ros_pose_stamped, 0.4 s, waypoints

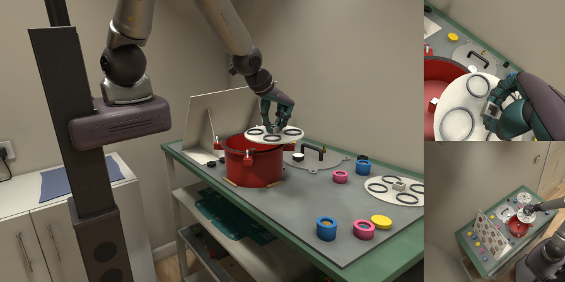R 430 -172 205, -2 7 -100, 100 -1 -2, 20, tips 16 29 124, 24 64 125, 7 64 124, -10 43 56, -22 42 51. Base. Camera -138 -818 471, 45 83 -33, 86 -50 -8
pose: {position: {x: 0.4304, y: -0.1718, z: 0.2054}, orientation: {x: -0.712, y: -0.701, z: -0.017, w: 0.030}}
gripper: {position: 0.0198}
thumb: {thumb_x: 0.0155, thumb_y: 0.0291, thumb_z: 0.1238}
index: {index_x: 0.0242, index_y: 0.0638, index_z: 0.1247}
middle: {middle_x: 0.0067, middle_y: 0.0641, middle_z: 0.1245}
ring: {ring_x: -0.0099, ring_y: 0.0430, ring_z: 0.0559}
little: {little_x: -0.0218, little_y: 0.0417, little_z: 0.0508}
base: {forward: 0.0000, left: 0.0000, turn_left: 0.000}

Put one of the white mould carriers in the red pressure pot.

pose: {position: {x: 0.4273, y: -0.0710, z: 0.1658}, orientation: {x: -0.707, y: -0.706, z: -0.019, w: 0.033}}
gripper: {position: 0.0050}
thumb: {thumb_x: 0.0172, thumb_y: 0.0482, thumb_z: 0.1174}
index: {index_x: 0.0227, index_y: 0.0542, index_z: 0.1218}
middle: {middle_x: 0.0060, middle_y: 0.0551, middle_z: 0.1208}
ring: {ring_x: -0.0102, ring_y: 0.0425, ring_z: 0.0561}
little: {little_x: -0.0210, little_y: 0.0409, little_z: 0.0514}
base: {forward: -0.0001, left: -0.0002, turn_left: 0.000}
